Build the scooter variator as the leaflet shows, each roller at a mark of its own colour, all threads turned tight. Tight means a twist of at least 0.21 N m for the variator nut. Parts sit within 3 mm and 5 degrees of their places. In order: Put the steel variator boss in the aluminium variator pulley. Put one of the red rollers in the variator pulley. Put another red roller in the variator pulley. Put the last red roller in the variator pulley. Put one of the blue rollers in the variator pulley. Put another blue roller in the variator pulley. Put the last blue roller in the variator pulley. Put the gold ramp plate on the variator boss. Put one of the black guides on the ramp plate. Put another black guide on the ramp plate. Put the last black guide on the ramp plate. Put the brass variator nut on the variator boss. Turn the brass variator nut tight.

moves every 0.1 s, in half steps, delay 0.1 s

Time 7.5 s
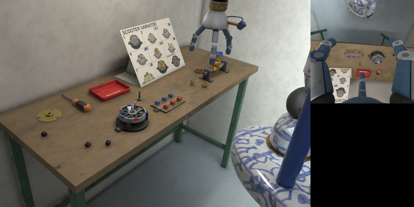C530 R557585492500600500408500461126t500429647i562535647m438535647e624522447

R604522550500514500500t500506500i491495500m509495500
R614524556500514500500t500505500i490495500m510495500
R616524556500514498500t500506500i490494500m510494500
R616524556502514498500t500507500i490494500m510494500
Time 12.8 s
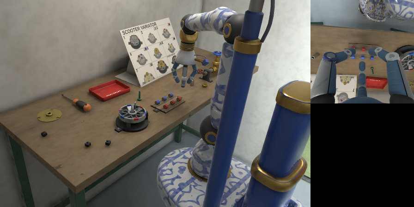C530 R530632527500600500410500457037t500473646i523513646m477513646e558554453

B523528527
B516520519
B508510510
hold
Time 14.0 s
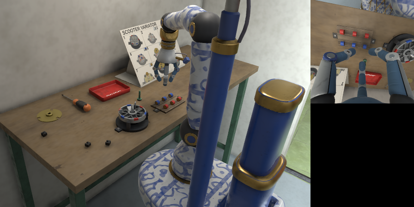C530 R522633536500600499411499454037t500473646i523513646m477513646e534555458

R574508609502506498500
R576508611502506498500
R578508611502506500500
R576508611502506500500
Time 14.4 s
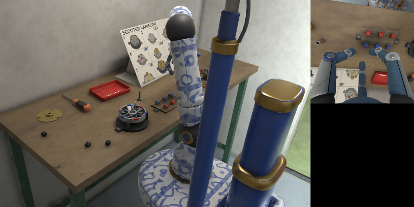C530 R537634559500600499409499458037t500473646i523513646m477513646e521563480

R576508609502506500500
R576512609502506500500e529576617
R575520607502506500500
R564544593
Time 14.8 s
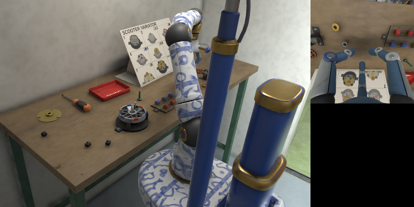C530 R552636581500600499408500461037t500473646i523513646m477513646e527579505

R551564573502504500500
R532562547
R517546526
R505524511
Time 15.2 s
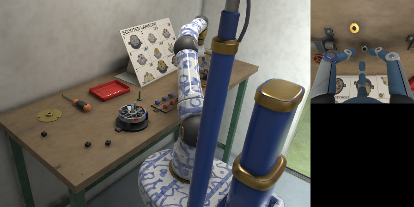C530 R560648592500600499407500463037t500473646i523513646m477513646e534591516

R501510504
hold
hold
R494506487
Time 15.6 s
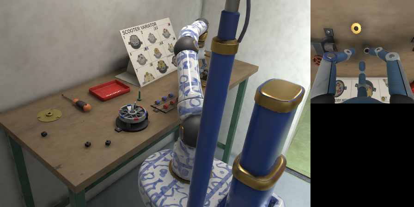C530 R560649593500600500407500463037t500473646i523513646m477513646e534591516

R491512477
R491520479
R495526489
R499530496
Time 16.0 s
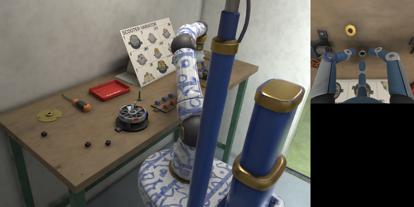C530 R559653589500600500407500463037t500473646i523513646m477513646e531588513

R500526498
R500516500
hold
hold
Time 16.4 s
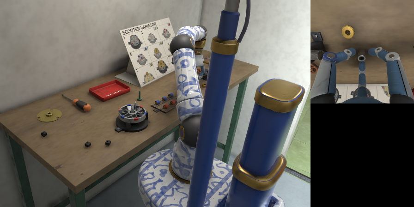C530 R558657589500600500407500463037t500473646i523513646m477513646e530588513

Rt500502500i498499500m502499500
Rt500508500i493496500m507496500
Rt500511500i490494500m510494500
Rt500506500i495497500m505497500
Rt500504499i495497498m505497498
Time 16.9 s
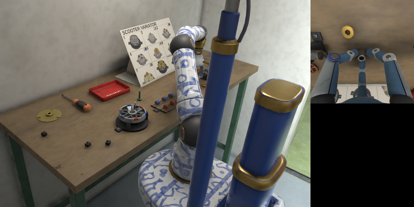C530 R558657589500600500407500463020t500482647i515509647m484509647e530588513

Rt500506497i492496496m509495496
Rt500504499i495498498m505497498
Rt500502499i497499499m503498499
Rt500503499i497498499m504498498
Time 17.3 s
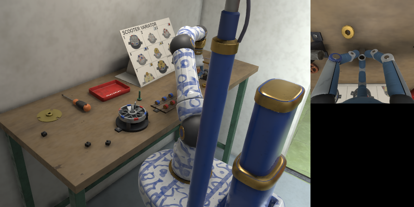C530 R558657589500600500407500463016t500483646i513508645m486508646e530588513

Rt500504498i496497498m505497497
Ri495497498
R500496500e494502499
R500478500e496498497
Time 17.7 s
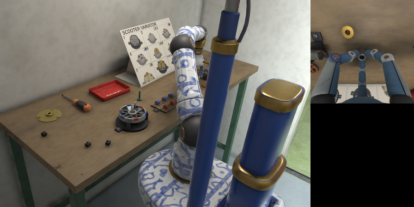C530 R559657589500600500407500463016t500483646i513507646m486508646e530588513

R496456497t500504498e501490492
R490424485i495497497e501476480
R478402471e493462465
R457404446t500505498i494496497m506496497e473442442
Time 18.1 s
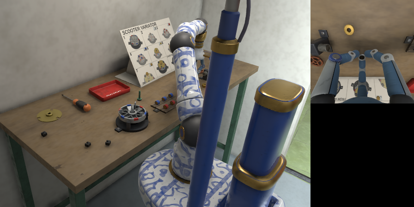C530 R556643586500600500407500463016t500483646i513507645m486508646e529584509

R440424423500500500500t500506498i493496497m507495497e460430418
R424454405e455426397
R417480396e463430386
R415494394t500506497m508496496e477434382
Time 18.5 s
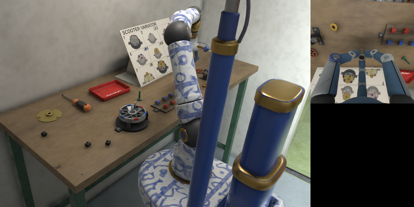C530 R542632568500600501407500463015t500483646i513507645m486508646e521568489

R416498392
R414498390
R414496390
R414496392
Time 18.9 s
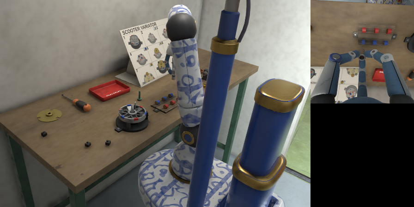C530 R525632545500600501407500463015t500484646i513507646m486508646e526557464

R416498392
R414498390
R414498390
R414498390
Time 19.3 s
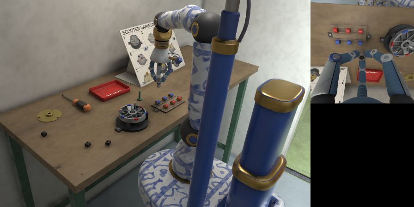C530 R507631523500600501407501463015t500484646i513507646m486508646e545554452

R416498392
R419498394
R426500403i493495496m507495497
R447510430
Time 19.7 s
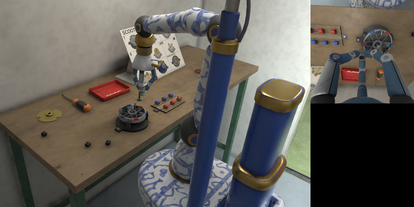C530 R491631502501600501407501463015t500484646i513507646m486508646e551554449

R469520460
R486518482
Rt500503499i496497498m504497498
R498500500
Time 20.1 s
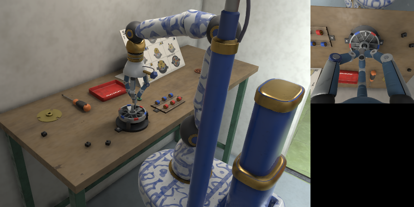C530 R487634496500600501407501463016t500483646i513507645m486508646e551554449

hold
R498500500t500504498
R495506495
R487512492
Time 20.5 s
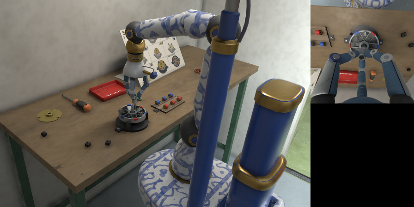C530 R487634496500600500407500463016t500483646i513507645m486507646e550554449

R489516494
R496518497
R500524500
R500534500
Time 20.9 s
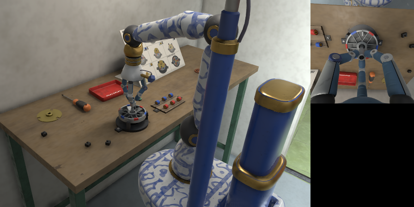C530 R485638495500600500407500463016t500483646i513507645m486507646e548554449

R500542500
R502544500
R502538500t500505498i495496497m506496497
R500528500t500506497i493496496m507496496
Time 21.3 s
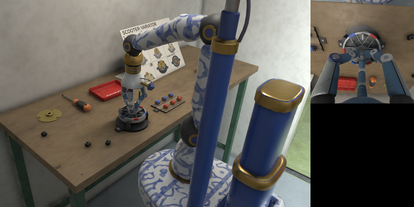C530 R485647496500600500407500463009t500486645i510505644m488506645e545554450

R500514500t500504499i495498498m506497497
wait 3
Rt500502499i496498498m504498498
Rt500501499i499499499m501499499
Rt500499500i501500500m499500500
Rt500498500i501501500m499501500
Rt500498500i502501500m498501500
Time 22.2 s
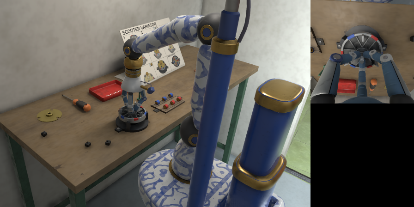C530 R485649496500600500407500463011t500485644i511506644m488507644e544554450

Rt500497500i502502500m498501500
Rt500497500i503502500m497502500
Rm498501500
Rt500497501i504502501m497502501
Rt500497502i504502502m497502502
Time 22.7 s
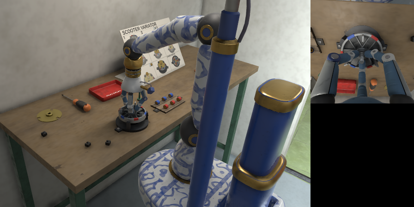C530 R485649496500600500407500463018t500482645i514508644m485508645e544554450

Rt500497502i504502502m497502502
Rt500498501i502502501
hold
R500496500t500499500m499501500
R500478500
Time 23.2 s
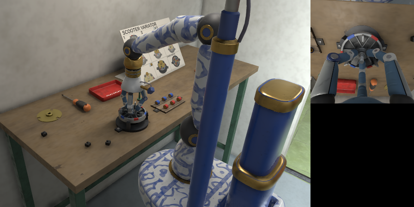C530 R485649495500600500407500463025t500479646i518510646m482510646e544554450

R504458503t500497500i503502500m497502500
R526444520500502500500t500496500i504502500m496502500
R553444541m497502500
R580464563500504500500e538504499
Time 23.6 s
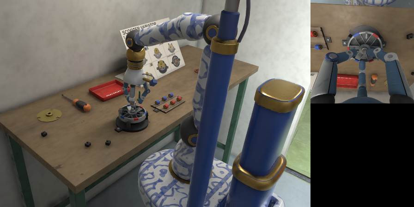C530 R490639500500600500407500463033t500475646i521512646m479512646e550554449

R599486578500506500500e528504502
R608502585500506498500e512502504
R608512585500504498500
R595538575500504498500
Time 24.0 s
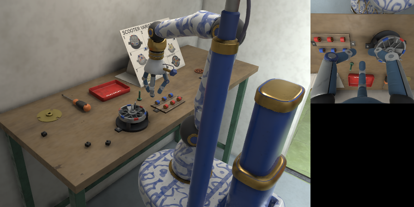C530 R511638516499600499406499467034t500475646i522512646m478513646e553554450

R577564561
R549566539503502496500
R528552520
R511530508
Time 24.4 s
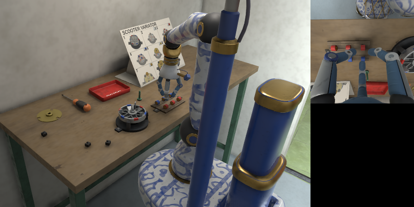C530 R523650525500600499405500468034t500475646i522512646m478513646e543554454

hold
hold
R500500500
R498502500
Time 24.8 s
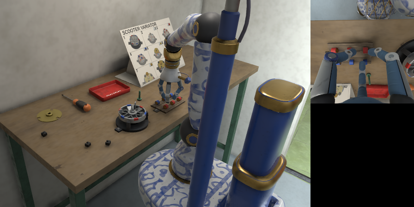C530 R523651525500600500405500468034t500475646i522512646m478513646e542554454

R491506495
R481514491500498500500
R485522492
R492530497
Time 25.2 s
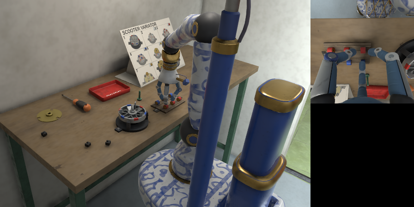C530 R521654524501600500405501467034t500475646i522512646m478513646e540554454

R498530500
R500528500
R502516500
hold
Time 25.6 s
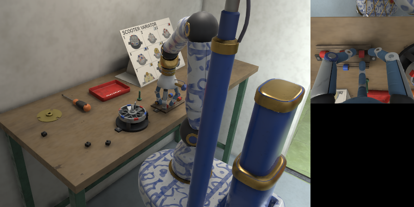C530 R520659524500600500405500467034t500475646i522512646m478513646e535554456

R500500500
Rt500502500i499499500m502499500
Rt500508500i494497500m507496500
Rt500512500i491495500m510494500
Rt500512500i490495500m510494500
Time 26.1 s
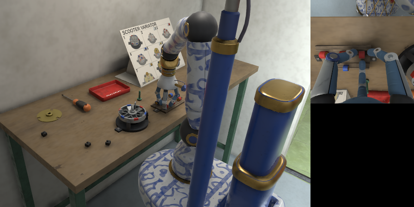C530 R520659524500600500405500467022t500482647i517510646m484510647e535554456

Rt500505500i492495500m504497500
Rt500499500i501500500m504497500
Rt500504497i496497497m504498497
Rt500509496i492495495m508496495
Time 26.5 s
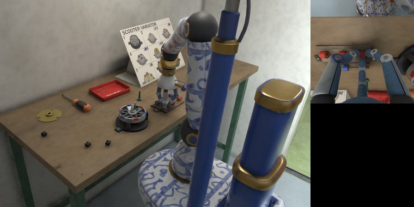C530 R520659524500600500405500467015t500485647i515509647m488507647e535554456

Ri491494495
Rt500506498i493495497m505497498
hold
Ri493494496
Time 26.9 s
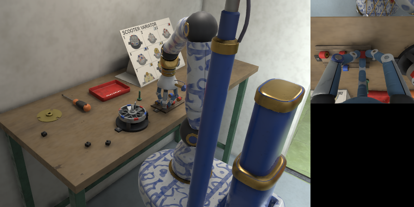C530 R520659524500600500405500467013t500486647i514509647m489507646e535554456

Rm505497497
R500498500
R500480498
R496458497500498500500
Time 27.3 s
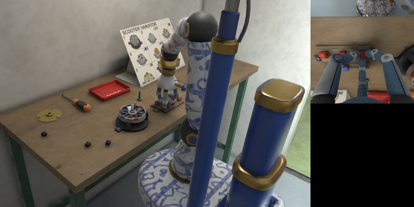C530 R520658524501600500405501467013t500486647i514509646m489507646e537554455

R483430490500494502500
R466410479500488502500
R442414464500480500500t500507497i492493496m506497497
R418434449500472500500t500508496i491492495m507496496
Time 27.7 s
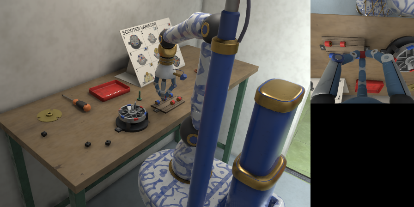C530 R514641520500600501409500460013t500486647i514509646m489507646e550554451

R399464438498466500500
R392488431498462500500
R388500431498462500500
R390504431498464502500
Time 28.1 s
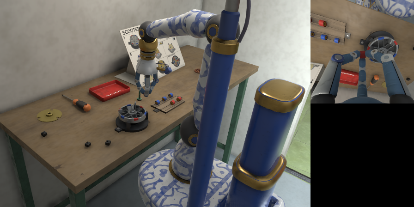C530 R493637506501600501422501438012t500486647i514508647m489507646e548554451

R407520441498468502500
R427536454498474502500
R459544474500484502500
R485542490500494502500
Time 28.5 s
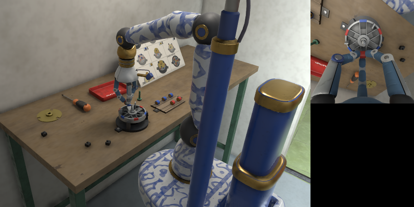C530 R477643497501600501434501425012t500486647i514508647m489507646e539554451

R500526500
hold
R500502500
Ri491491494
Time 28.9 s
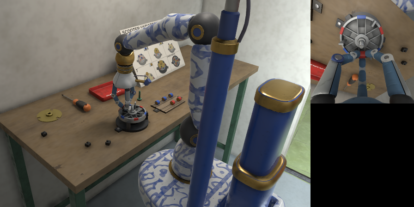C530 R477646497500600500435500424012t500486647i514508647m489507646e538554451

hold
R502506502500504500500
R503514504500508500500
R503516504500508500500
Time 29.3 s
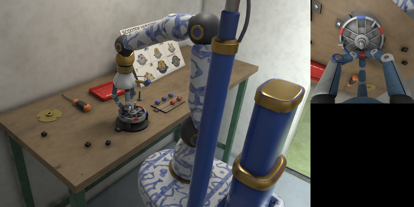C530 R478647497500600500433500426012t500486647i514508646m489506646e537554451

R502512502m506497497
R502506500
hold
R500500500
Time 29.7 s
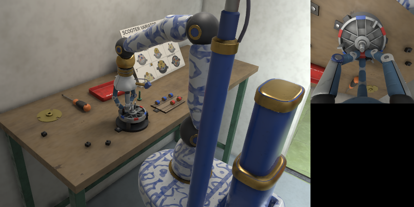C530 R478649497500600500431500427012t500486647i514508646m489507646e536554451

hold
Rt500506497i493494496m504497498
Rt500502499i498498499m501499499
Rt500499500i501500500m499500500
Rt500499500i501501500m499501500
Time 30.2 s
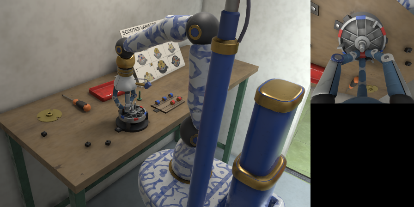C530 R478649497500600500431500427014t500485647i515509647m489507646e536554452

Rt500498500i501501500m498501500
Rt500498500i502501500m498502500
Rt500496500i503501500m497502500
Rm497502500
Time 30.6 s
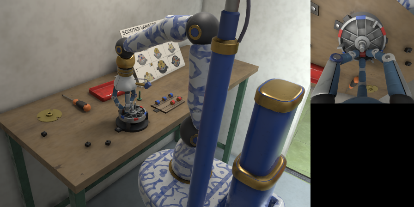C530 R478649497500600500431500427020t500482647i517510647m486508646e536554452

Ri500500499m497502501
Ri499500500m497501501
hold
hold
R500478500
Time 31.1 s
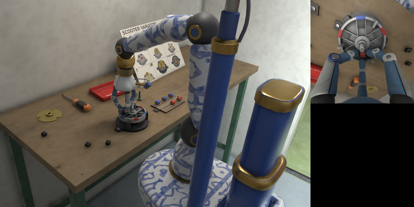C530 R478649497500600500431500427024t500480647i517510647m483510647e536554452

R504456503t500498500i502501500m498501500
R526440518500506500500t500495500i504502500m495503500
R552442535500516500500i504502500
R581460555500524500500m497502500
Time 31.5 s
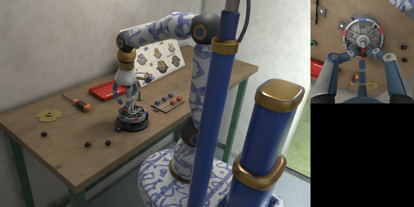C530 R481640500500600500429500429029t500477647i520511647m480511647e543554451

R602484570500530500500e542504504
R612498580500532498500
R614502580500534498500
R616504580500534498500
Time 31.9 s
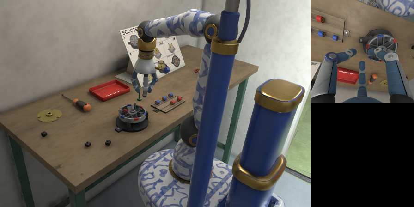C530 R502636514500600500416499446034t500475647i521512647m478513647e550554451

R613512578500532498500
R600538568502526498500
R579564555502520498500
R552566537502512498500
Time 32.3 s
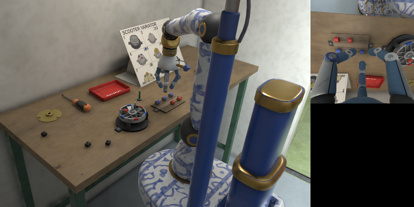C530 R524642529499600499406499465034t500475647i521512647m478513647e540554455

R527554522
R513530508502502498500
hold
hold
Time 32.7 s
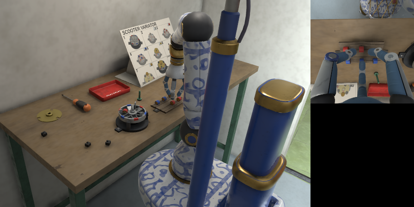C530 R529651533500600500405500468034t500475647i521512647m478513647e533555458

hold
R497518504
R495534505
R496540503e459508519
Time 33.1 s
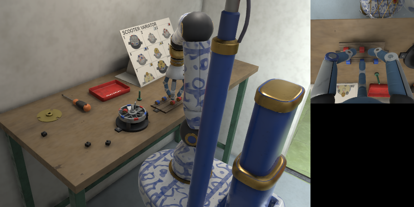C530 R529653533500600500405500469034t500475647i521512647m478513647e530556460

R500534500e468508516
R500522500e483506510
Re496502503
R500500500500498500500
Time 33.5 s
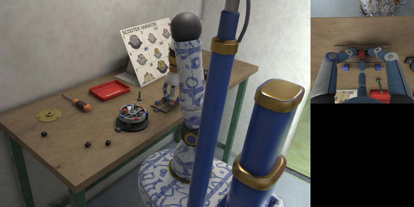C530 R528659533500600500405500469034t500475647i521512647m478513647e525557462

Rt500504500i497498500m503498500
Rt500509500i492496500m507496500
Rt500513500i489494500m511494500
Rt500507499i494497499m506496499
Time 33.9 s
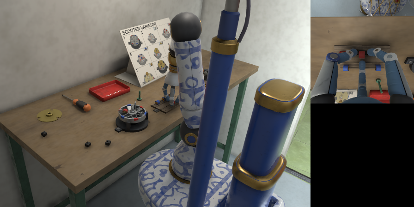C530 R528659533500600500405500468023t500481647i517510647m482510647e525557462

Rt500505498i494496497m506497497
Rt500506496i491494494m507496495
Rt500507496i491493494m507496495
Ri492494495m506497497
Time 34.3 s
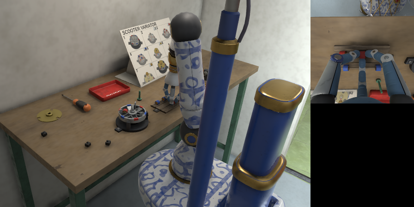C530 R528659533500600500405500468013t500485646i513509646m488507645e525557462

Rt500504498i495495497m503499499
hold
hold
R498478500500502500500
